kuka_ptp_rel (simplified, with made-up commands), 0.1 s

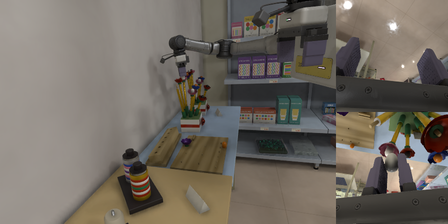R joints 82 53 -70 83 88 -107 28, 565 -383 359, -10 4 -99, 4 -100 -4, 21. L joints 112 73 -83 131 113 -106 61, 342 327 466, 0 0 -100, 0 -100 0, 94. Torso joints 405. Base. Camera 644 832 525, 2 -95 -30, -100 1 -9

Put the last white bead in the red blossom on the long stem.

R: PTP_REL {A1 2.12, A2 -0.25, A3 -2.61, A4 -4.56, A5 0.17, A6 0.27, A7 -3.68}
R: GRIP(18.2)
L: PTP_REL {A1 0.02, A2 0.03, A3 0.02, A4 -0.03, A5 0.01, A6 -0.07, A7 -0.06}
